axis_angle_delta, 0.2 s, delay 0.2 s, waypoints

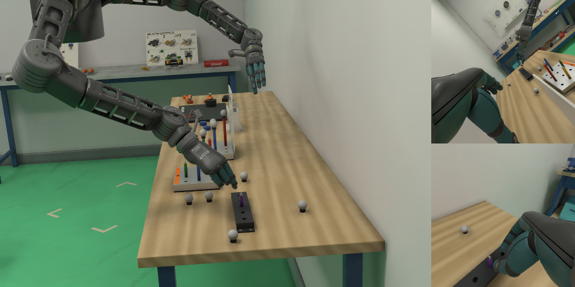R 453 -479 93, 45 25 -86, 47 -88 -1, 11, tips 15 29 124, 15 65 125, 6 43 74, -10 40 66. L 583 61 243, 7 -35 -93, 7 94 -34, 96, tips 15 12 123, 21 -106 124, 4 -106 125, -13 -107 122. Camera 398 -1870 585, 2 96 -27, 100 -3 -6

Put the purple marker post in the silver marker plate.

right position: 0.5 -0.2 -0.8; rotation: 0.10 0.65 0.76 0.3; gripper: 1.1; thumb: 0.0 -0.1 0.0; index: 0.0 0.0 0.0; middle: 0.1 0.0 0.0; ring: 0.0 0.0 -0.1
left position: 0.0 0.0 0.0
